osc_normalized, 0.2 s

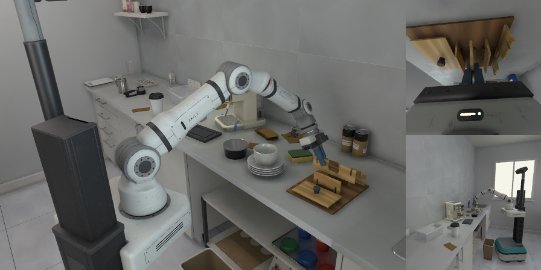R 646 -396 92, -14 -51 -85, 96 -28 1, 4. Base. Camera -544 -682 758, 74 53 -41, 56 -83 -6

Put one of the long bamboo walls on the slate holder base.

[-0.004, 0.093, 0.190, 0.042, 0.012, 0.108, 1.00, 0.000, 0.000, 0.000]
